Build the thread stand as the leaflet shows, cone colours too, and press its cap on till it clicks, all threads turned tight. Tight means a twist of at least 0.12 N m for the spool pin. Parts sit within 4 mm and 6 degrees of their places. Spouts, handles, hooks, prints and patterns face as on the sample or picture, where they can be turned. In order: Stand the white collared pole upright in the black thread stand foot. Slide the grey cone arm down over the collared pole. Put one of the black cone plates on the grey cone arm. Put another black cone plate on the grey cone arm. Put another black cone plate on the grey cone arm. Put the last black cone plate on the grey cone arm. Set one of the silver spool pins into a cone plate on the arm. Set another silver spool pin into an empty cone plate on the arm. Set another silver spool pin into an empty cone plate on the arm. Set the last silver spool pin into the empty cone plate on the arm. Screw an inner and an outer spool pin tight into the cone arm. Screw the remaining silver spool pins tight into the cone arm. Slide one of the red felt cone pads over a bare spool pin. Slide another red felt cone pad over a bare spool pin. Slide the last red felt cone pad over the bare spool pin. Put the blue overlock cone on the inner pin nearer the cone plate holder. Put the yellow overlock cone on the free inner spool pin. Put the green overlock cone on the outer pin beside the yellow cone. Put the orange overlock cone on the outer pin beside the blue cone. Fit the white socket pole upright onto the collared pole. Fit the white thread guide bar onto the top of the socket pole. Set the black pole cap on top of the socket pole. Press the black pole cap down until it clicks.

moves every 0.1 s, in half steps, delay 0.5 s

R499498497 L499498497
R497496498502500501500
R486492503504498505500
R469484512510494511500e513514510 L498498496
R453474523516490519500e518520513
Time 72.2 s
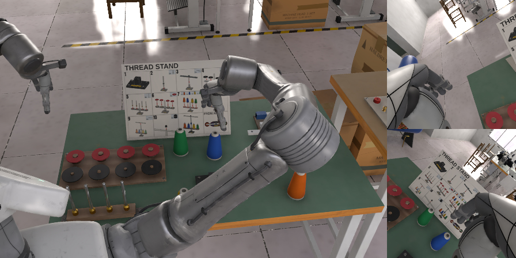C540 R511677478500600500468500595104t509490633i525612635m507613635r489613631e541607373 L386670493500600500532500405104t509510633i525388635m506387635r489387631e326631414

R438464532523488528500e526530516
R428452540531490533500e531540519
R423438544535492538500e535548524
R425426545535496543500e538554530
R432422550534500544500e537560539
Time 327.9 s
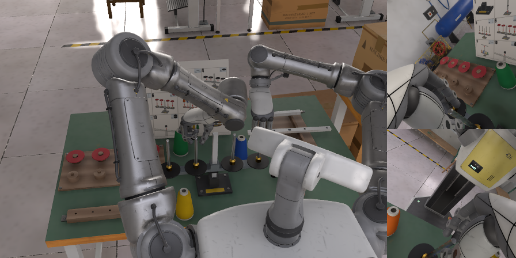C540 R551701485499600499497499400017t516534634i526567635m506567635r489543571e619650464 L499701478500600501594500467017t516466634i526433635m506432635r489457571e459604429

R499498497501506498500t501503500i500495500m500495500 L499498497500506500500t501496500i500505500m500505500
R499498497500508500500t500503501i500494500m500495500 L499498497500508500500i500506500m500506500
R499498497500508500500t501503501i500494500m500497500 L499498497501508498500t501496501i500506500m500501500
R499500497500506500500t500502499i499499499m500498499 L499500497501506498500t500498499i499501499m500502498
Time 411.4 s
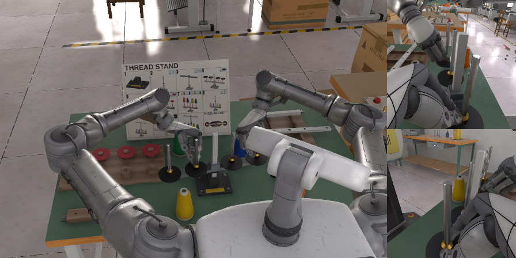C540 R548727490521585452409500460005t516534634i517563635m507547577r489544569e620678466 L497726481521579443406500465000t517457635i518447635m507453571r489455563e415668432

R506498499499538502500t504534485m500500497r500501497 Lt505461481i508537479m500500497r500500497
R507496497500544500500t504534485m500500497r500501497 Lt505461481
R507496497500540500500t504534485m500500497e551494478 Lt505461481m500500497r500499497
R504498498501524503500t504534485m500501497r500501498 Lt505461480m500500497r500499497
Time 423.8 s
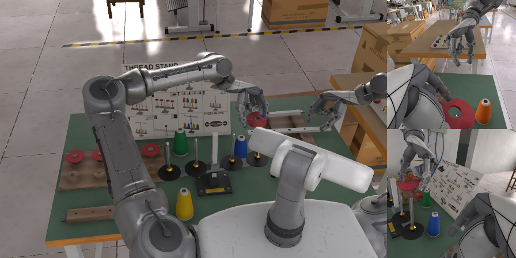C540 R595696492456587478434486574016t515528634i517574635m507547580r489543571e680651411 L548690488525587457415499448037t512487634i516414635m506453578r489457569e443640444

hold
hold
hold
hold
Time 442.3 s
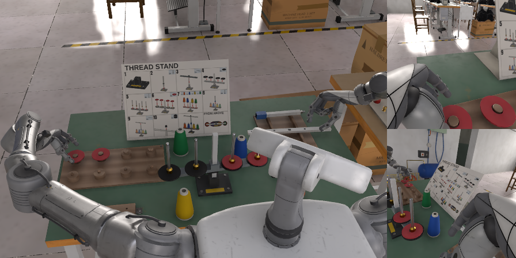C540 R595696492457587478434486574016t515528634i517574635m507547580r489543571e680651411 L386743512559581505511498401052t511496634i516402635m507453580r489457571e397679411

hold
L500502496t500498500i500502500
L499512497500498500500t500499500
L499520497t500501500
L499520494t500500499i500502500
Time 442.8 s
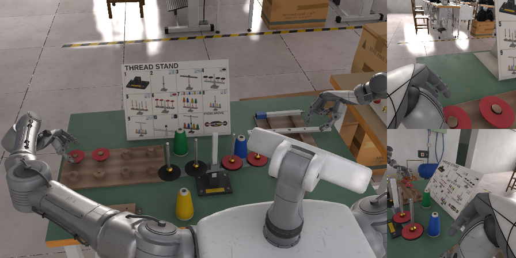C540 R595696492457587478434486574016t515528634i517574635m507547580r489543571e680651411 L386743512559581505511498401052t511496634i516402635m507453580r489457571e396679410

L500514496t500499500i500501500
Li500499500
Li500499500
hold
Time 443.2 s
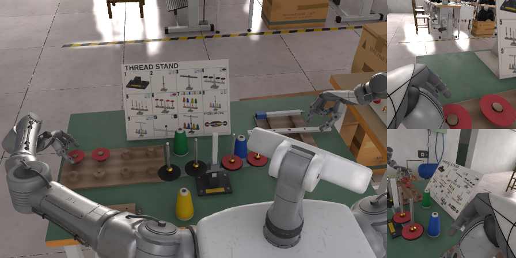C540 R595696492457587478434486574016t515528634i517574635m507547580r489543571e680651411 L386746512559581505512498401050t511495634i516404635m507453580r489457571e397680411

hold
Lt500498500i500504500
L499496497502500501500t501495500i500505500
Lt501497500i500505500
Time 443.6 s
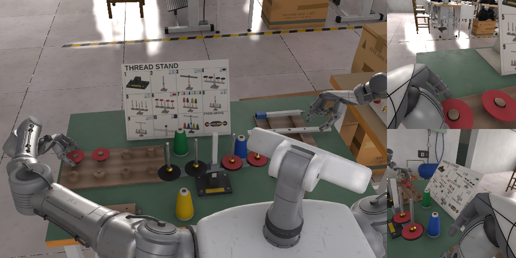C540 R595696492457587478434486574016t515528634i517574635m507547580r489543571e680651411 L386748512559581505512498401049t511494634i516404635m507453580r489457571e397682411

Lt501497500i500505500
Lt501497500
L502500497
Lt500497500
L501500498
L501500498t500501500i500502500
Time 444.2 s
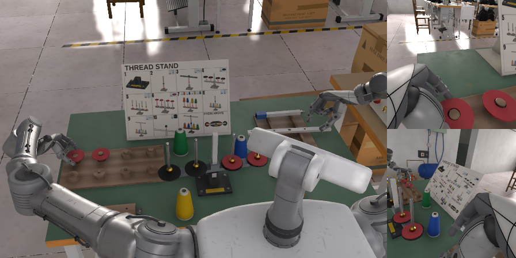C540 R595696492457587478434486574016t515528634i517574635m507547580r489543571e680651411 L385748512558581506512499401043t512490634i516410635m507453580r489457571e397682410

Lm500500499r500500499
Lt500499500i500501500m500500501r500500501
L501498498t499500500i500501500m500500501r500500501
Lm500500499r500500499
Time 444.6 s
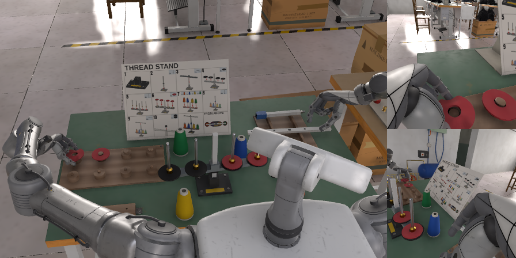C540 R595696492457587478434486574016t515528634i517574635m507547580r489543571e680651411 L385748512558581506512499401038t512487634i516412635m507453580r489457571e397682410

Lt500499500i500499500m500499500r500500499
L502492497t499500500i500501500
L505470496m500500499
L513442494500504500500i500501500r500500499
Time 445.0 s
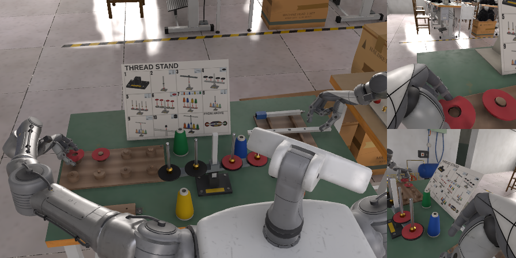C540 R595696492457587478434486574016t515528634i517574635m507547580r489543571e680651411 L385749512558581506512498401038t512488634i516414635m507453580r489457571e397682411

L542426486498512499500
Re499504506 L573422477498520499500t500499500i500498500m500500501r500500501e481444470
L593428471498524499500t500500499i500501500e483446471
L603436470498526499500i500501500m500501500r500500501e490454475
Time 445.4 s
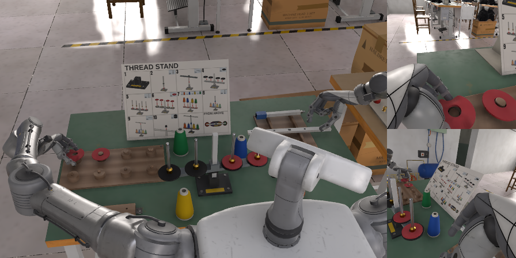C540 R594696492457587478434486574016t515528634i517574635m507547580r489543571e680651411 L386746512558581506512498401038t512488634i516414635m507452580r489457570e396681409

L606442469498528499500i500501500m500500499r500500499e495462485
L609442468498528499500t500499500e497468489
L609444468498528499500m500500499r500500498e501470494
L609444468501526498500e503472499
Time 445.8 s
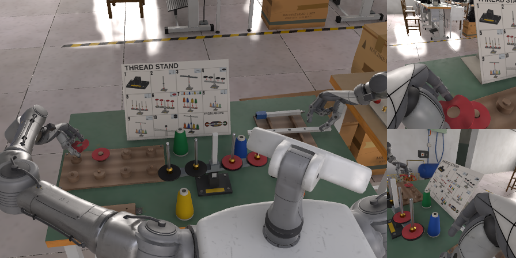C540 R595696492457587478434486574016t515528634i517574635m507547580r489543571e680651411 L399731507559581498499497400038t512487634i516414635m507453580r489457571e392669402

L611442470501526498500m500500499
L611444470501524498500
L611444470501524498500
L609444468501524498500e513474520
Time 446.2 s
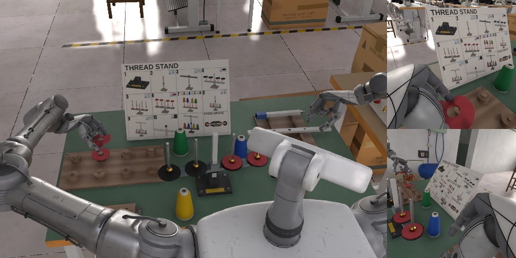C540 R595696492457587478434486574016t515528634i517574635m507547580r489543571e680651411 L422719501557581485480496402037t512487633i516415635m507453578r489457570e390661398

L609446468500522500500e516476524
L609448468500522500500e517484529
L607450467501522498500e519484530
L605452466501522498500e523482535
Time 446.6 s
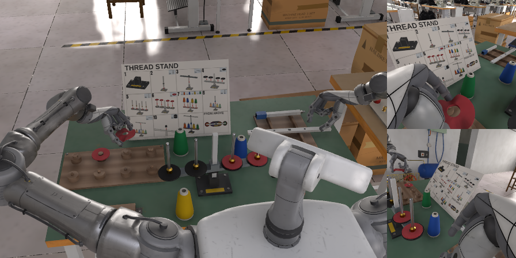C540 R595696492457587478434486574016t515528634i517574635m507547580r489543571e680651411 L445708494553581476463498407037t512487633i516415635m507453578r489457569e391655398

L604460465501522498500e525486539
L600466468501520498500e527486540
L589480470501518498500
L578494473501516498500
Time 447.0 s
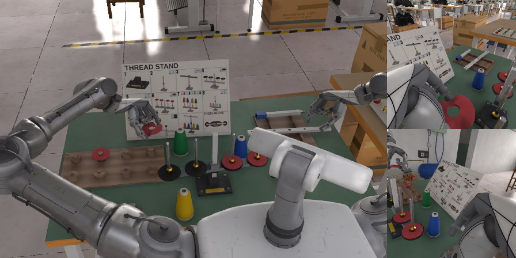C540 R595696492457587478434486574016t515528634i517574635m507547580r489543571e680651411 L469697487548582468448498415037t512487633i516415635m507453578r489457569e394650402

L552514480499512497500
L525526490
L509522494500502500500
L500508496
